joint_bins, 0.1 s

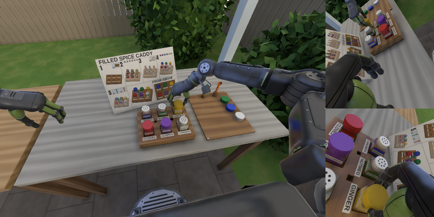R joints 86 48 -98 87 115 -53 -50, 510 -175 97, -1 -1 -100, 23 97 -2, 42, tips 15 18 124, 24 75 125, 7 74 125, -10 40 61, -21 40 55. L joints 74 76 -63 98 119 -82 -58, 412 333 213, -1 0 -100, -17 99 0, 61, tips 15 -9 125, 24 -85 126, 6 -85 125, -10 -40 66, -21 -39 60. Torso joints 458. Base. Head -11 50. Camera 98 -14 574, 63 -12 -77, -19 -98 0

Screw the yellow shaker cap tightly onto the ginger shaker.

139 130 114 139 108 142 171 72 128 128 128 128 128 128 128 128 128 128 128 128 128 128 128 130 128 126 128 128 128 128 162 128 128 128 128 128 128 128 128 128 128 128 128 128 128 128 127 128 128 128 128 128
